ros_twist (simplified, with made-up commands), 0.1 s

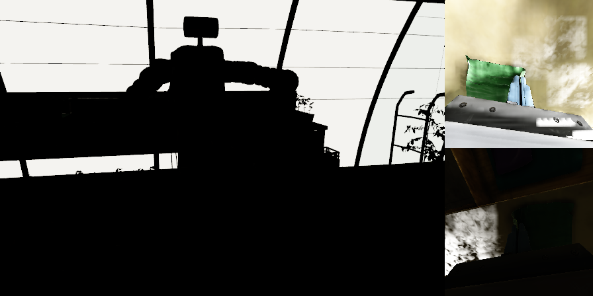R 739 -15 885, 0 -13 -99, 1 99 -13, 2. L 964 -15 884, 0 -12 -99, 0 -99 12, 2. Base. Camera 2051 -315 1282, -95 22 -23, 22 97 1

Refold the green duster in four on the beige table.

right_twist: {linear: {x: -0.007, y: 0.068, z: 0.007}, angular: {x: -0.46, y: 0.00, z: 0.00}}
right_gripper: {position: 0.000}
left_twist: {linear: {x: -0.004, y: 0.069, z: -0.001}, angular: {x: -0.46, y: 0.01, z: 0.00}}
left_gripper: {position: 0.000}
cmd_vel: {linear: {x: 0.000, y: 0.000}, angular: {z: 0.00}}
